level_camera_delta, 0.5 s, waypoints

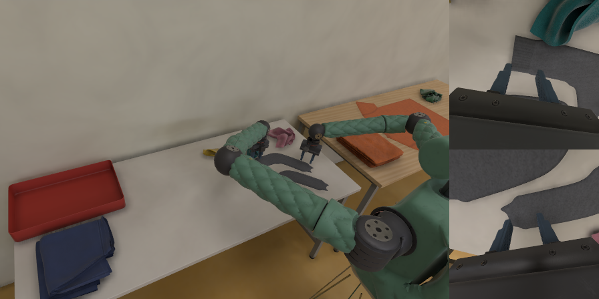R 578 1122 1280, 0 100 0, -90 0 44, 45. L 280 1122 1272, 0 100 -1, 87 0 49, 45. Base. Camera 1990, 6 65 76, 100 -9 0

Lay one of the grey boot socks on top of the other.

R505506502499502500500 L501506509501500500500 B500500500
